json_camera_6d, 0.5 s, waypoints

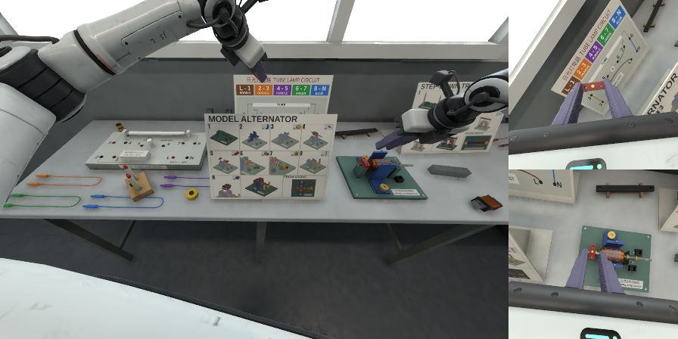R 420 -78 544, -1 22 97, 100 3 0, 22. L 8 -301 522, 30 -7 95, 66 74 -15, 43. Base. Head 12 48. Camera 547, 0 -66 -75
{"right": {"position": [0.420, -0.078, 0.544], "rotation": [0.031, -0.974, 0.225, 0.999, 0.032, 0.002], "gripper": 0.022}, "left": {"position": [0.008, -0.301, 0.522], "rotation": [0.690, -0.672, -0.267, 0.660, 0.736, -0.147], "gripper": 0.043}, "base": [0.000, 0.000, 0.000], "head": [0.214, 0.844]}

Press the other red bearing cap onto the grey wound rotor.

{"right": {"position": [0.420, -0.078, 0.544], "rotation": [0.031, -0.974, 0.225, 0.999, 0.033, 0.002], "gripper": 0.022}, "left": {"position": [0.009, -0.301, 0.522], "rotation": [0.690, -0.673, -0.266, 0.661, 0.736, -0.147], "gripper": 0.024}, "base": [0.010, 0.000, -0.079], "head": [0.214, 0.844]}
